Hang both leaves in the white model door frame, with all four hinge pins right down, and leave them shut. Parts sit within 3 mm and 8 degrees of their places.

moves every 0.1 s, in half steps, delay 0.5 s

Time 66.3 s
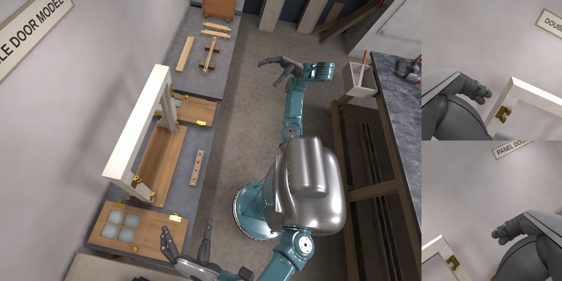C563 R574641402413530460456493589096t515488623i521606624m504606625e636691435 L498636255485539591598498518096t515512623i521394624m504394625e545686194

hold
R500496500 L502496499
R503486500e504488499 L504484499e499488506
R504474499e507476499 L506470501e501476510
R507462499e516464497 L506460501e502466514
R504452499501500502500e529454494 L504452499e501458517
R502452499e525454495 L502452499501500502500e506456513
R503454500e517454496 L500454500e508458509
R500462500e512460498 L497462500e508462506
R498462501e513460497 L498462501e508460506
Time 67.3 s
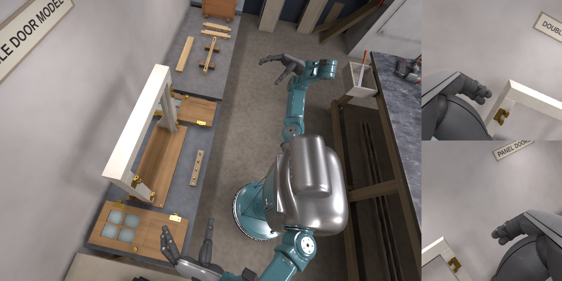C563 R575635402413530460456493589096t515488623i521606624m504606625e638686434 L499630255485539591598498518096t515512623i521394624m504394625e545681196

R500462500498500501500e513462497 L500462500e508462506
R500466500e510464499 L500468500e505466506
R500460500e514458498 L500462500e506462508
R500456500e513454497 L500458500e509456508
R500462500e512458498 L500462500e508458506
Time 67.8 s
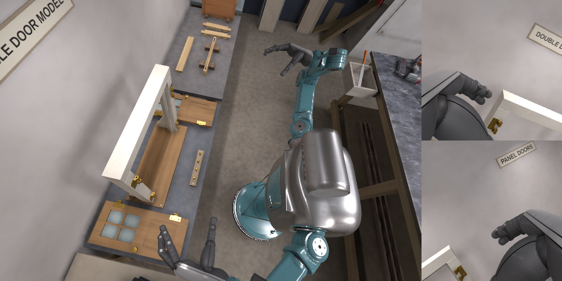C563 R575623402413530460456492589096t515488623i521606624m504606625e643674433 L499618255485538591598498517096t515512623i521394624m504394625e546669199

R497462500e512458498 L497462500e508458506
R497456500e516450497 L496456501e508454509
R497454500e515448496 L498454501e506452510
R498456501e513452497 L498458501e506456510
R496462501e507456499 L496464501499500498500e505460509
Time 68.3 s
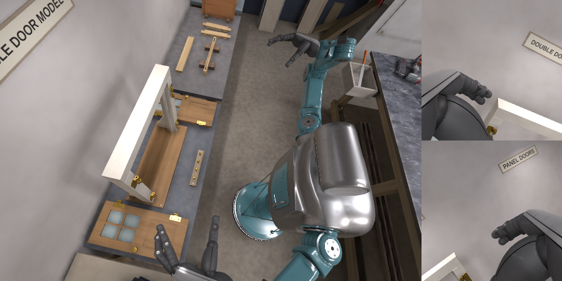C563 R575613401413529460456492589096t515488623i521606624m504606625e647663432 L499608255485539591598498517096t515512623i521394624m504394625e548659201

R496470501502500499500e495466504 L496472501e505466506
R497482500e493478504 L497482500e502480506
R497494500499500498500e498490501 L497494500e495494507
hold
R498498501
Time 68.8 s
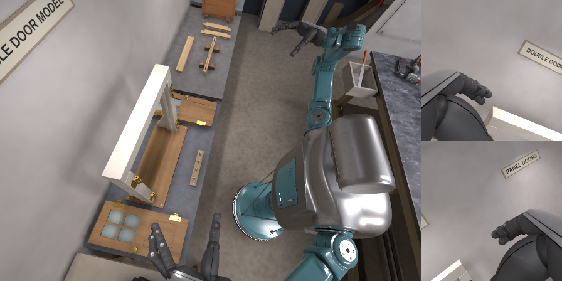C563 R575601402413529460456492589096t515488623i521606624m504606625e651650432 L498597255485539591598498517096t515512623i521394624m504394625e550647203

hold
hold
B501501500
B506505497
B516511491
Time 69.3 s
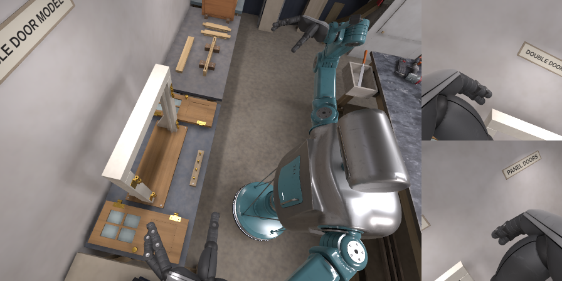C563 R574599402414530460456493589096t515488623i521606624m504606625e650648432 L497595255485539591598498517096t515512623i521394624m504394625e550645205

B527519486
L490504498 B536525481
B543530478
B547534475
B550536474
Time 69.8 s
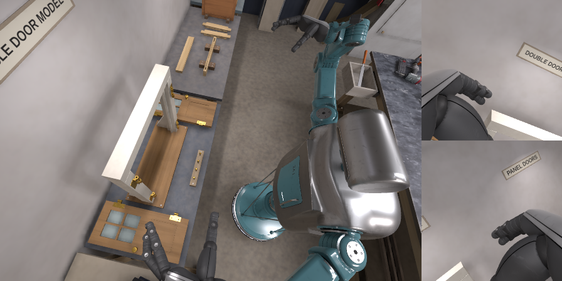C563 R573599401413529461457493590096t515488623i521606624m504606625e648647430 L495594255486539591599498516096t515512623i521394624m504394625e545645204

B550535474
B548533475
B543530477
B536525481
B527519485
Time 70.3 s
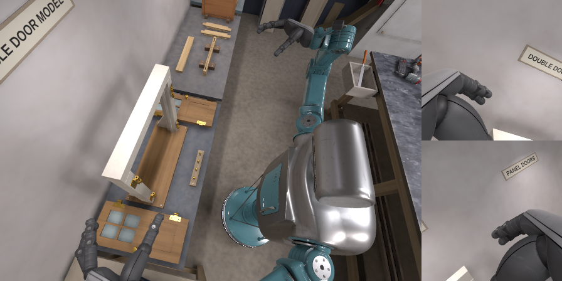C563 R555599394410530468465493593096t515488623i521606624m504606625e633648416 L464594256494539592600498508096t515512623i521394624m504394625e511645200

B517513490
B507506496
hold
hold
hold
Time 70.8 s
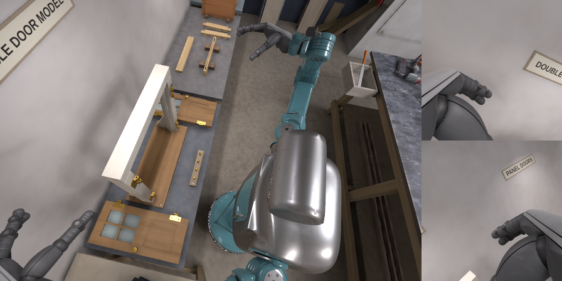C563 R537599389408530476473493596096t515488623i521606624m504606625e619647405 L436595259502539592600498499096t515512623i521394624m504394625e479645200

hold
hold
hold
hold
hold
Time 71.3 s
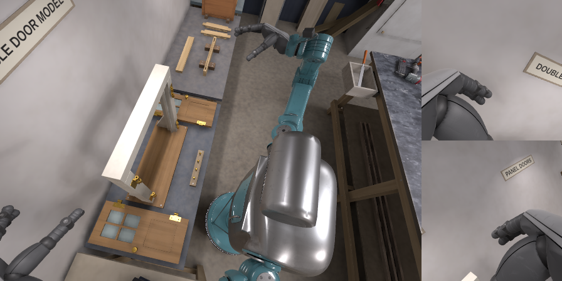C563 R537599389407530476473493596096t515488623i521606624m504606625e618647404 L435594259502539592600498499096t515512623i521394624m504394625e476645200

hold
Rm500499500
Ri498500500m500488501
Ri496500500m500457488
Ri495500500m501443464
Rm502458455
Ri498500500m502482467
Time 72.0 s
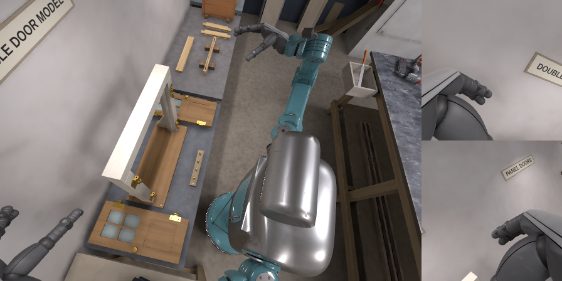C563 R537599389407530476473493596096t515488623i521606624m504606625e617647404 L434594259502539592600498499096t515512623i521394624m504394625e476645200

hold
Rm500498493
Rm500499495
R494504502500494497500t500505501i500495501 L499508498500498497500t500496501i500505501m500505500
R481512508505482491500t500510501i500490501 L497522497501496494500t500490501i500510501m500511500
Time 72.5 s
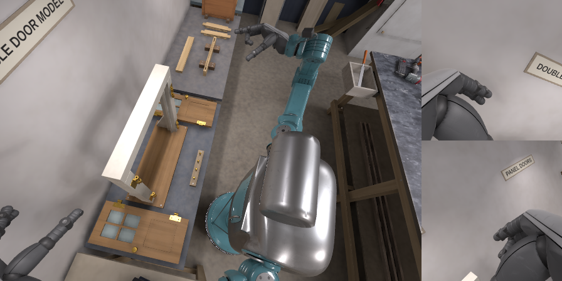C563 R537599389407530476473493596072t515488623i516604624m506545582e617647404 L434594259502539592600498499096t515512623i521394624m504394625e476645200

R462528508507468484500t500512501i500488501 L495538494499494493500t500489501i500513501m500512500
R444546502512454477500t500513500i500487500 L492550491499492490500t500487500i500512500m500512500
R433560488515448477500t500512500i500487500 L493558488498492486500t500488500i500511500m500512500
R433572473517452480500t500512500i500487500 L493566485500490484500t500488500i500511500m500512500
R437576459516458484500t500513500i500487500 L490570485500488484500t500489500i500510500m500512500
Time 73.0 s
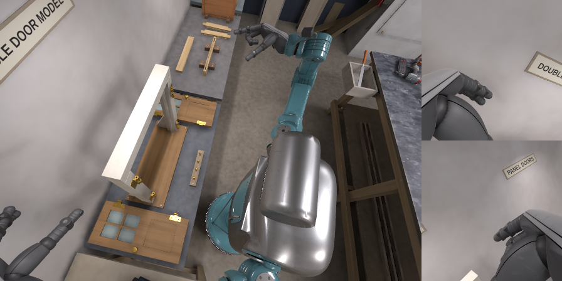C563 R535600389410533472467492594063t515493624i516599625m506543574e616649405 L434596259501539592600496500093t515507624i521401625m504399625e476647199

R441578448515462490500t500512500i500489500 L490572485499488483500t500491500i500504500m500502500
R447578443515466493500t500510500i500495500 L490572485499488483500t500501500m500501500
R450578440515468493500t500499500i500498500e452536511 L490574485499488483500t500498500i500502500m500502500
R453574435515468496500t501511498i501486497m500500498e445538509 L490574485499488483500t500489499i500509499m500506499
R455574431514470498500t500502500i500498500m500501500e443540506 L490574485499490483500t500499500i500502500m500502500
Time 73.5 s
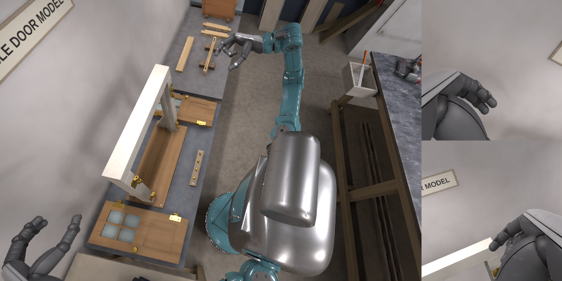C563 R520617383436553444430491571033t515513624i516578625m506543574e608654408 L432612255498539592598484509054t515488625i521419626m504419625e477658193

R460574430514472498500t500511498i500491498m500500499e444536502 L490572485499490483500t500501500
R461574428514472498500t499498501i499506502m500500501 L491572486499488483500m500499500
R463572427514474501500i499505501 L491572486499488483500
R464574426514474501500 L490574485499488483500
R467574426514474501500 L489572483500488484500
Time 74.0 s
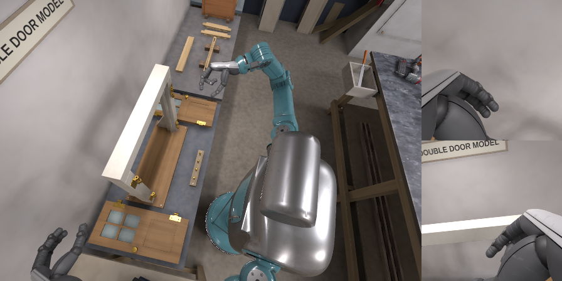C563 R508638366457564436412487545015t516525624i516566624m506543573e596663410 L429632251494540591593469520040t515480624i521426625m504423625e481669186

R470574423514474501500 L490572485500488484500
R472574422514474504500 L491574486499488483500
R472572422514474504500 L491572486499488483500
R475572420514474507500 L490572485499488483500
R476572418514474507500 L490574485499488483500
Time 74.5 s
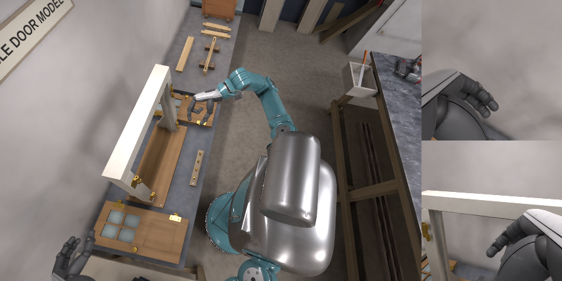C563 R499659346473573437404482520019t515523625i515571625m506543574e580674408 L426652247490541590584455530046t515483624i521423626m504422625e487678181

R476572418514474507500 L490574485499488483500
R479572419514474507500 L490572485497488484500
R482572419513472510500 L490572485499488483500
R483570418515472511500 L491572486500488484500
R483570418515474511500 L491572486500488484500
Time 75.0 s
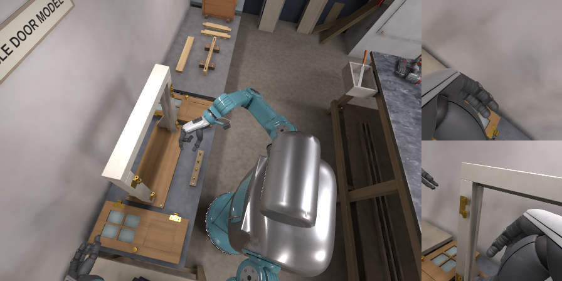C563 R492678325484580442403476493019t515523625i515571625m506543574e564687401 L424671243487544589573443539046t515483624i521423626m504422625e492685177

R485570416513472513500 L490572485499488483500
R486572415513470513500 L488574486499488483500
R489572415513470515500 L490574488499488483500
R492570415513472515500 L490572485499488483500
R494570414514470517500 L490570485498488486500
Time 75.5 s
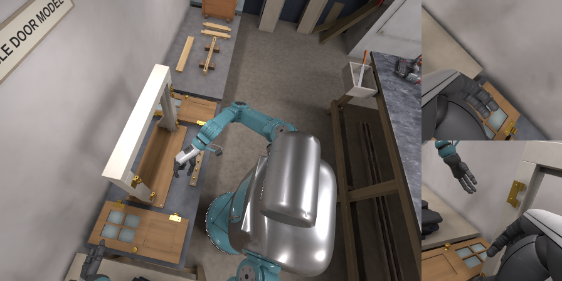C563 R488698303491586450411471466019t515523625i515571625m506543574e552698388 L421691239484546587559433546046t515483624i521423626m504422625e497690176

R494570414513468518500 L491572486500488484500e505512503
R495570416512468521500 L490574485499488483500
R499570415511468522500 L490572485499486483500
R501568413512466524500 L491570486498488486500
R502568415512464524500 L491566486498490486500
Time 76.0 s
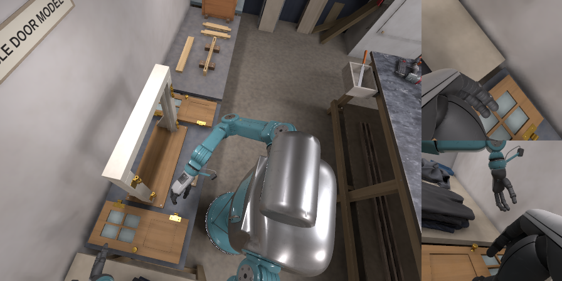C563 R485717280492591458428466439019t515523625i515571625m506543574e543705373 L418710235482549585542426552046t515483624i521423626m504422625e499695177

R503566417512464527500 L493560488498490486500
R504560427509468524500 L492550491498490488500
R505546444507476518500 L494540492499492493500
R502528465505486512500 L496528495501496494500
R500512484502494506500
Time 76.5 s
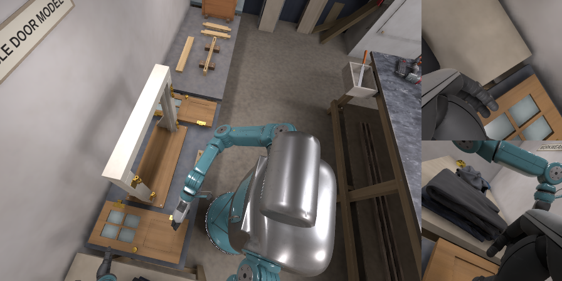C563 R485736257485593465459462417019t515523625i515571625m506543574e535707357 L416729232481553583525421556046t515483624i521423626m504422625e499699180

hold
hold
L499500498
L499500498
R500508500 L500502500
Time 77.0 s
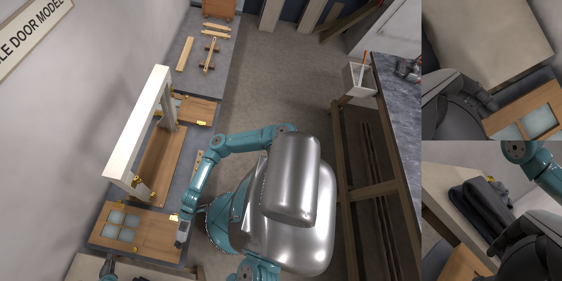C563 R485747244478592467481463409019t515523625i515571625m506543574e531706346 L414739230480554582516419557046t515483624i521423626m504422625e498701184

R500524500 L501510502
R500540497 L500516503
R500546497 L500518503502500499500
R500542497500498500500 L501520504
R500534500 L501524504503500500500
R500526500 L501526504
